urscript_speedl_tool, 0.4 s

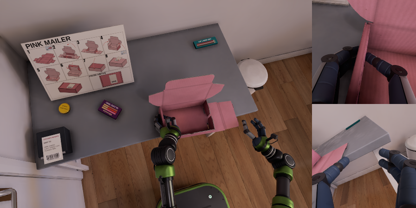R 522 1014 289, -28 17 95, 89 41 19, 58, tips 0 -38 146, 12 37 147, -12 37 147. L 76 979 297, -27 57 78, 95 4 30, 3, tips 0 9 142, 12 -11 146, -12 -12 146. Base. Camera 1770, 5 94 35, 100 -5 0

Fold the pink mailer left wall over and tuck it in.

speedl(in_tool([-0.028, 0.009, 0.005, 0.00, 0.01, 0.00]), a=5) # right
rq_move(138) # right
set_thumb([0.000, 0.000, 0.000]) # right
set_index([0.000, 0.000, 0.000]) # right
set_middle([0.000, 0.000, 0.000]) # right
speedl(in_tool([0.000, 0.000, 0.000, 0.00, 0.00, 0.00]), a=5) # left
rq_move(254) # left
set_thumb([0.000, 0.000, 0.000]) # left
set_index([0.000, 0.000, 0.000]) # left
set_middle([0.000, 0.000, 0.000]) # left
set_base([0.000, 0.000, 0.000])
